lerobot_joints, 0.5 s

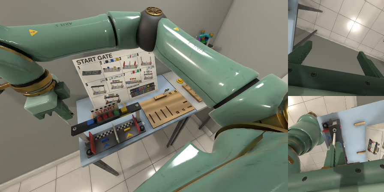R joints 112 4 -92 88 -113 109 -31, 447 49 237, 0 0 -100, 99 -17 0, 1. L joints 141 58 -128 105 -102 100 -172, 475 339 248, 0 0 -100, 0 100 0, 110. Torso joints 278. Base. Camera 155 -45 531, 54 -39 -74, -58 -81 0
{"right_j1.pos": 112.1, "right_j2.pos": 4.1, "right_j3.pos": -91.6, "right_j4.pos": 88.4, "right_j5.pos": -113.1, "right_j6.pos": 109.2, "right_j7.pos": -31.4, "right_grip.pos": 1, "left_j1.pos": 140.7, "left_j2.pos": 58.4, "left_j3.pos": -128.2, "left_j4.pos": 105.1, "left_j5.pos": -101.9, "left_j6.pos": 100.1, "left_j7.pos": -172.2, "left_grip.pos": 100, "t1.pos": 277.6, "forward.pos": 0.0, "left.pos": 0.0, "turn_left.pos": 0.0}

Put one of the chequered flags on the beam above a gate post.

{"right_j1.pos": 109.2, "right_j2.pos": 4.1, "right_j3.pos": -92.9, "right_j4.pos": 89.2, "right_j5.pos": -114.6, "right_j6.pos": 106.7, "right_j7.pos": -29.5, "right_grip.pos": 0, "left_j1.pos": 140.7, "left_j2.pos": 58.4, "left_j3.pos": -128.2, "left_j4.pos": 105.0, "left_j5.pos": -101.9, "left_j6.pos": 100.1, "left_j7.pos": -172.3, "left_grip.pos": 100, "t1.pos": 277.6, "forward.pos": 0.0, "left.pos": 0.0, "turn_left.pos": 0.0}
